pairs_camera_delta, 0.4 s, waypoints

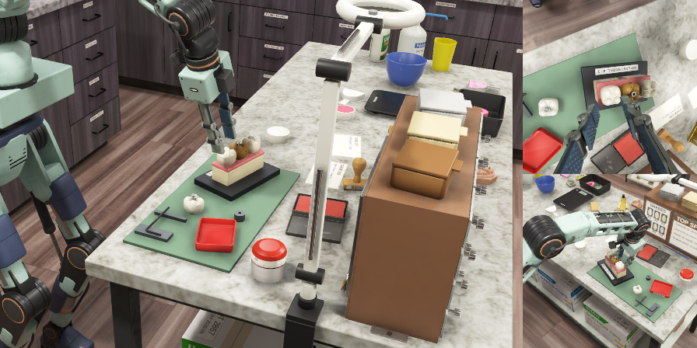R -79 -77 1299, 16 73 67, 46 -65 60, 39. Base. Camera 701, 5 -87 -48

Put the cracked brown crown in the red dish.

position x=+13 y=-8 z=+20 rotation rx=+13.8 ry=+33.9 rz=+29.1 grip=+6 | base forward=+0 left=+0 turn_left=+0.0
